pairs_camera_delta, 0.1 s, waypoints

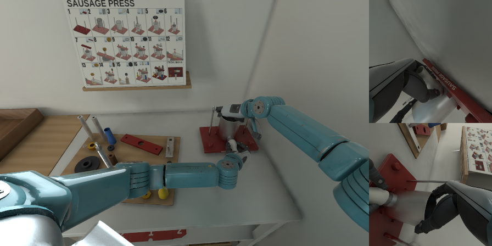R 206 -25 658, 29 20 94, -89 -29 34, 85, tips 15 -2 125, 21 98 126, 4 97 126. L 213 97 652, -9 -44 89, -98 -12 -15, 24, tips 15 -27 124, 25 -66 126, 5 -66 125. Base. Head 27 41. Camera 550, 0 -75 -66

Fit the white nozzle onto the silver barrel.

R: position x=-1 y=+0 z=+0 rotation rx=+0.5 ry=+0.1 rz=+0.5 grip=-15 thumb thumb_x=+3 thumb_y=+55 thumb_z=-8 index index_x=-1 index_y=-34 index_z=+0 middle middle_x=+1 middle_y=-21 middle_z=-1 | L: position x=+0 y=-1 z=+2 grip=-15 thumb thumb_x=+6 thumb_y=-41 thumb_z=-20 index index_x=-5 index_y=+25 index_z=-10 middle middle_x=+0 middle_y=+18 middle_z=-9 | base forward=+0 left=+0 turn_left=+0.0 | head pan=-0.1 tilt=+0.0
